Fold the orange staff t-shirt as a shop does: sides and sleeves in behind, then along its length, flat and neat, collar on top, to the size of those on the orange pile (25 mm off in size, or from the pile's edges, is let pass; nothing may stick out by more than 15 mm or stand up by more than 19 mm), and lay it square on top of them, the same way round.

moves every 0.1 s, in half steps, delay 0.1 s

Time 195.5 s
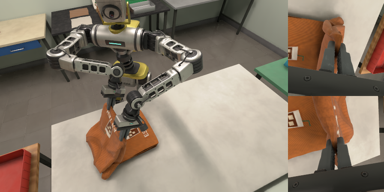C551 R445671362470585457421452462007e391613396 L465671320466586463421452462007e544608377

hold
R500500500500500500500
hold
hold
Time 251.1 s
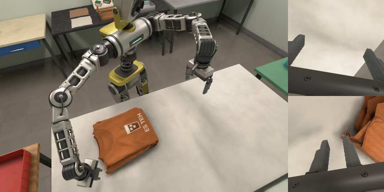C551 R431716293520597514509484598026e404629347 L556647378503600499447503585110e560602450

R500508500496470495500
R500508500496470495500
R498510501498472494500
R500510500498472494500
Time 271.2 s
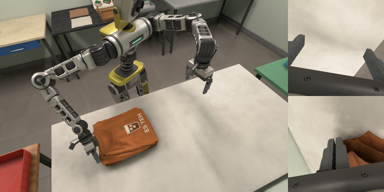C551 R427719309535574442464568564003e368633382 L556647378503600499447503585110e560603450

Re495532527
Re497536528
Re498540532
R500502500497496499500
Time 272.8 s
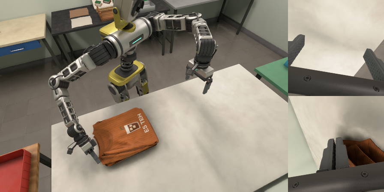C551 R427721309555560442462580546003e371659402 L556647378503600499447503585110e560603450

R500502500495492498500
R500502500497494499500
hold
hold
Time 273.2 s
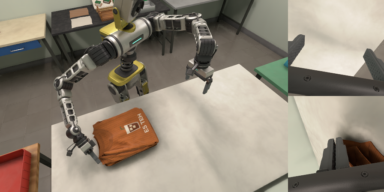C551 R427721309560556443461583541003e372663403 L556647378503600499447503585110e560603450

hold
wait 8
R501500502
R501498502501500502500
R501496502503500503500
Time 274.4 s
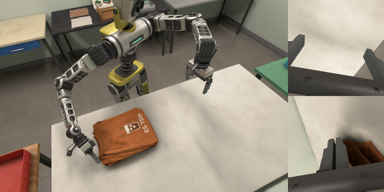C551 R427721309559557443461582541003e372662403 L556647378503600499447503585110e560603450

R503494501
R503494501501500502500
R501494502501500502500
hold
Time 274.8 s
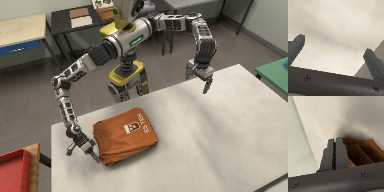C551 R427719309558559444459581543003e370659402 L556647378503600499447503585110e560603450

hold
hold
R499500496503500501516
R496498495503500503500
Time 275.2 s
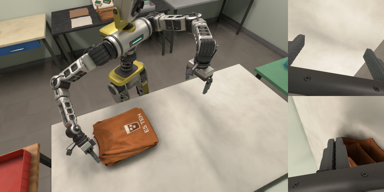C551 R427719309558559444459581543017e370658401 L556647378503600499447503585110e560603450

R490502497506500504500
R489498493505500502500
R489496491505502502500
R487496492506502504500
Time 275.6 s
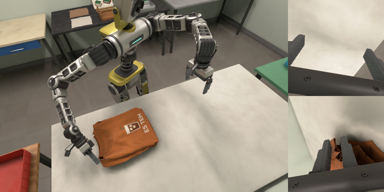C551 R425719308556563446457578546019e369655398 L556647378503600499447503585110e560603450

R487496492508502504500
R487498494508504504500
R492496494508504504500
R497496497508502504500
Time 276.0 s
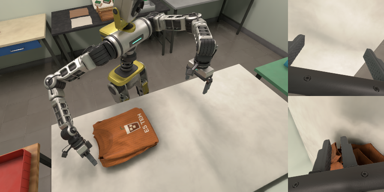C551 R423718306553567448456574551019e368651395 L556647378503600499447503585110e560603450

R499494496510502505500
R499494496510504505500e498472477
R501492497510504505500
R500492500510504505500
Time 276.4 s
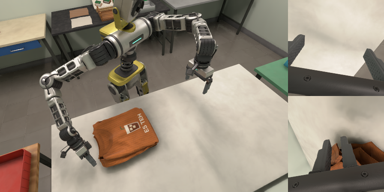C551 R422717306550572452455569557019e367645391 L556646378503600499447503585110e560602450

R499492498511504507500
R501492497511506507500
R503490497512506504500
R504490499512504504500
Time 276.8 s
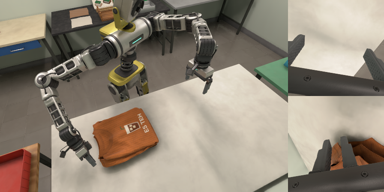C551 R422715305545578457455562564019e367639386 L556647378503600499447503585110e560602450

R502490499510504505500
R504490499511504507500
R504488499511504507500
R504488501510504505500
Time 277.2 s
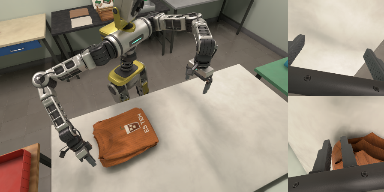C551 R423712305540584463454553571019e369633381 L556647378503600499447503585110e560602450

R504488501510504505500
R506488500508504506500
R506488500508504504500
R506488500508504504500
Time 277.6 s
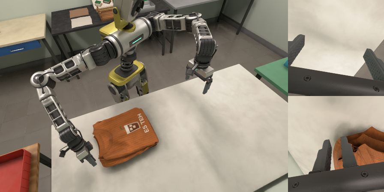C551 R424710305536587467455547576019e370632379 L556647378503600499447503585110e560602450

R507488502510504503500
R509488501508502504500
R507490502508502504500
R507492502508502504500
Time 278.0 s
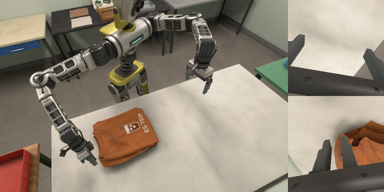C551 R426707305532590472455540580019e371630376 L556647378503600499447503585110e560602450

R507492502505502502500
R506492500503502503500
R503494501503502501500e503508497
R500498500
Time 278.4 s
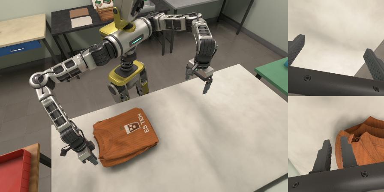C551 R427705306530592475456537582019e372630375 L556647378503600499447503585110e560602450

hold
hold
R500500500504504499532
R498500501509510495500
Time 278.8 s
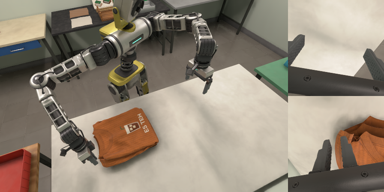C551 R427705306531592476457536583035e372630375 L556647378503600499447503585110e560602450

R497500499511514494500
R496502499513514494500
R496502499512514492500
R496500501512516492500
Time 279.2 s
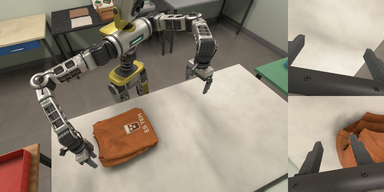C551 R426706305533592480468530590051e372630374 L556647378503600499447503585110e560602450

R496500501514518493500
R496500499516518492500
R496502499516520490500
R496502499516520490500
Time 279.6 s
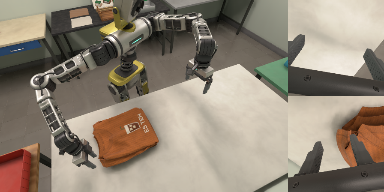C551 R426706305536592486481522596051e373630373 L556647378503600499447503585110e560602450

R496502499518522490500
R496502499519522489500
R496502499519522489500
R496502499519524489500e503506497
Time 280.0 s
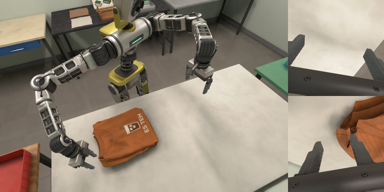C551 R424706305543590492501508600051e374630371 L556647378503600499447503585110e560602450

R496502499519526489500
R496502501521524486500
R496502499521524486500
R496502499521526488500
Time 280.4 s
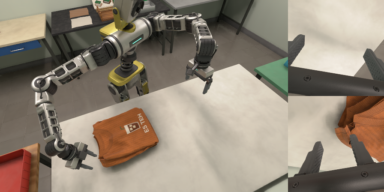C551 R424707305549587497517494598051e375631370 L556647378503600499447503585110e560603450

R496502499521526488500e508490487
R497504499521526488500e511480483
R497504499521528488500e510482486
R497502499523528486500e512484481
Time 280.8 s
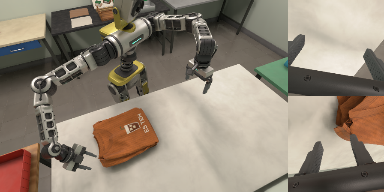C551 R423707305557582500537473589051e377628367 L556646378503600499447503585110e560602450

R496504499523526486500
R497504499521526488500e512488485
R499502498521526488500
R497502499523524488500
